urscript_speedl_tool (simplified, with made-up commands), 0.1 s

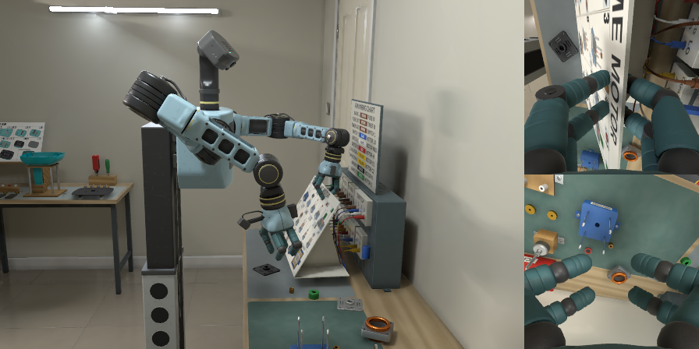R 54 427 1055, 18 98 7, -34 0 94, 31, tips 19 -24 109, 19 24 109, -19 24 109, -19 -24 109. L 233 432 1665, -17 98 1, 98 17 9, 0, tips 19 5 130, 19 -8 128, -19 -8 129, -19 4 130. Base. Camera 713, 0 21 98, 100 -1 0

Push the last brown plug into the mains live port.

right: speedl(in_tool([0.000, 0.000, 0.000, 0.00, 0.00, 0.00]), a=5)
right: rq_move(185)
right: set_thumb([0.000, 0.000, 0.000])
right: set_index([0.000, 0.000, 0.000])
right: set_middle([0.000, 0.000, 0.000])
right: set_ring([0.000, 0.000, 0.000])
left: speedl(in_tool([0.012, -0.037, 0.002, 0.15, 0.01, 0.01]), a=5)
left: rq_move(255)
left: set_thumb([0.000, 0.000, 0.000])
left: set_index([0.000, -0.005, 0.016])
left: set_middle([0.000, 0.000, 0.000])
left: set_ring([0.000, 0.000, 0.000])
set_base([0.000, 0.000, 0.00])
